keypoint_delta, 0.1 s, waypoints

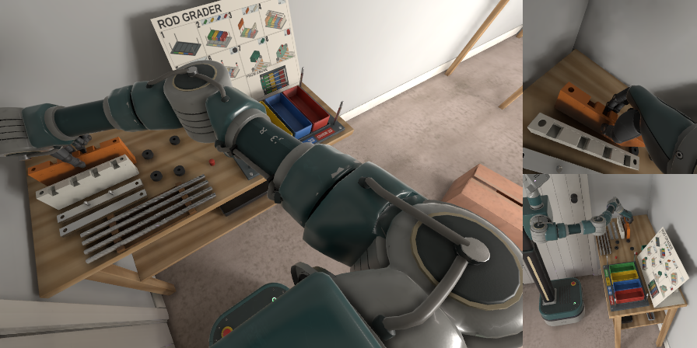R -467 487 342, 0 100 0, -47 0 88, 16, tips 15 30 124, 24 61 125, 6 61 125, -9 40 62, -21 40 56. Base. Head -32 59. Camera 565, 0 85 52, 100 0 0

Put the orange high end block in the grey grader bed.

R499499501495499512508499487t503528489i497485494m500488495r500500499l500500499 B500500500
